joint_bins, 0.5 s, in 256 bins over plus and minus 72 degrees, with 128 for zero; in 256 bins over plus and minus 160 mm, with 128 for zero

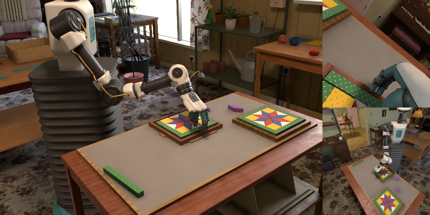R joints 27 0 83 -29 -84 50, 550 -315 54, 0 0 -100, 59 -80 0, 24, tips 15 28 124, 24 66 125, 6 67 125, -10 42 56, -22 42 51. Torso joints 321. Base. Camera 486 -1479 656, -7 91 -41, 100 5 -5

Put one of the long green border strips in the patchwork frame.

128 128 129 128 127 127 80 128 127 128 128 128 128 128 129 128 128 125 131 128 128 128 128 128 128 128
